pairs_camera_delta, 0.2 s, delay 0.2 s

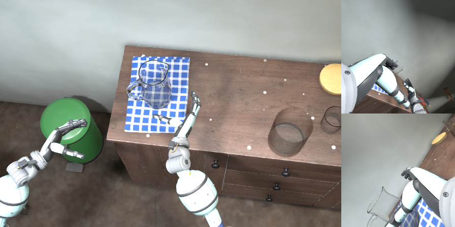R 9 -35 1625, -53 -73 42, 84 -50 20, 96, tips 15 -31 112, 21 124 112, 3 124 114, -12 125 109. L -284 81 1501, 100 -4 0, 4 91 -42, 96, tips 15 12 123, 21 -106 124, 4 -106 125, -13 -107 122. Camera 2473, -5 -38 -92

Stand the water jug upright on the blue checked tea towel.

R: position x=+3 y=+2 z=-13 rotation rx=+0.0 ry=-0.1 rz=-0.1 thumb thumb_x=+0 thumb_y=+0 thumb_z=+0 index index_x=+0 index_y=+0 index_z=+0 middle middle_x=+0 middle_y=+0 middle_z=+0 ring ring_x=+0 ring_y=+0 ring_z=+0 | L: position x=+0 y=+0 z=+0
